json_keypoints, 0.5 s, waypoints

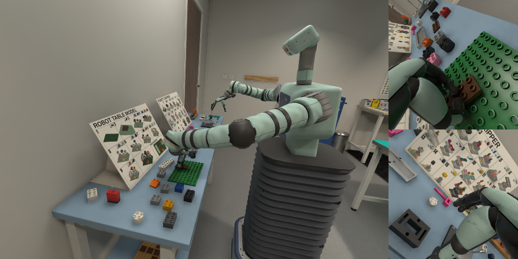R 440 -372 182, 0 0 -100, 100 0 0, 81, tips 13 -10 103, 18 89 104, 3 90 105. L 557 205 17, 0 -1 -100, -3 100 -1, 4, tips 15 -25 91, 16 -46 92, 5 -37 62. Base. Camera 352 948 483, 19 -92 -33, -98 -21 5
{"right": {"points": [439.7, -371.9, 302.2, 389.5, -372.4, 182.1, 490.1, -372.4, 182.2], "thumb": [12.7, -10.4, 103.3], "index": [17.8, 89.1, 104.2], "middle": [3.4, 89.6, 105.2]}, "left": {"points": [556.5, 206.1, 137.1, 556.6, 216.9, 17.0, 557.4, 193.4, 17.2], "thumb": [14.7, -25.3, 90.8], "index": [15.9, -46.0, 91.7], "middle": [4.8, -36.8, 62.0]}, "base": [0.0, 0.0, 0.000]}

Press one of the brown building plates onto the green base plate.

{"right": {"points": [440.0, -371.7, 302.1, 390.0, -372.2, 182.0, 490.6, -372.2, 182.2], "thumb": [12.6, -10.2, 103.3], "index": [17.8, 89.0, 104.3], "middle": [3.4, 89.5, 105.3]}, "left": {"points": [556.6, 204.6, 135.5, 556.7, 213.8, 15.4, 557.4, 193.8, 15.6], "thumb": [15.5, -36.2, 86.0], "index": [17.2, -37.6, 86.6], "middle": [4.8, -36.8, 59.0]}}
